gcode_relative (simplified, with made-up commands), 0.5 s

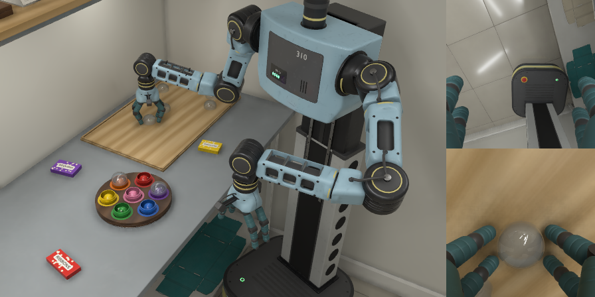R 236 -573 25, 0 0 -100, 89 -46 0, 48, tips 18 -32 130, 19 32 131, -19 33 131, -19 -32 131. L 411 150 135, 0 0 -100, 0 -100 0, 112, tips 19 66 131, 19 -66 131, -19 -66 131, -19 66 131. Base. Camera 1042 808 1051, -52 -61 -59, -77 64 2

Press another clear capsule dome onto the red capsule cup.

T1 G91 G1 X0.0 Y0.0 Z0.0 A0.0 B0.0 C0.0 S39.7
T1 M100 (thumb) -0.5 5.1 0.0
T1 M100 (index) 0.0 -8.5 -1.0
T1 M100 (middle) 0.0 -8.1 -1.0
T1 M100 (ring) 0.0 7.9 -1.0
